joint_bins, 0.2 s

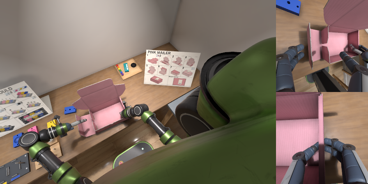R joints -8 -22 105 44 -54 71, 427 -121 38, 53 -2 -85, -4 -100 0, 4, tips 0 -9 147, 12 12 144, -12 11 144. L joints 22 -3 102 69 -111 70, 460 193 150, 27 -46 -84, -23 -88 41, 95, tips 0 57 145, 12 -55 147, -12 -56 147. Torso joints 726. Base. Camera 88 -34 914, 42 -26 -87, -52 -85 0

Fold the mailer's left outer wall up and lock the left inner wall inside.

127 128 128 127 128 129 12 128 121 130 128 135 131 128 135 130 128 128 128 128 128 128 193 128 128 128 128 128 128 128 128 128 128 128 128 128
